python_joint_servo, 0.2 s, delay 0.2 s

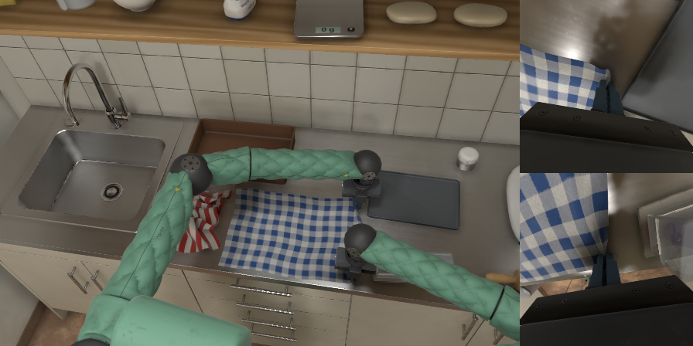R joints 73 67 -83 135 80 -85 67, 535 -270 13, 0 6 -100, 1 -100 -6, 4. L joints 91 -2 -102 73 -86 82 -100, 785 -264 13, -1 7 -100, 10 -99 -7, 3. Torso joints 676. Base. Camera -120 -258 1351, 58 20 -79, 20 -98 -10
right.servo_j([1.274, 1.171, -1.455, 2.358, 1.396, -1.487, 1.172])
right.gripper.move(0.004)
left.servo_j([1.597, -0.032, -1.783, 1.276, -1.501, 1.434, -1.738])
left.gripper.move(0.003)
torso.move(0.676)
base.move(0.000, 0.000, 0.000)

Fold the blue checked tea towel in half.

right.servo_j([1.322, 1.108, -1.427, 2.373, 1.441, -1.573, 1.241])
right.gripper.move(0.005)
left.servo_j([1.628, 0.035, -1.753, 1.357, -1.492, 1.430, -1.775])
left.gripper.move(0.005)
base.move(0.000, 0.000, 0.001)
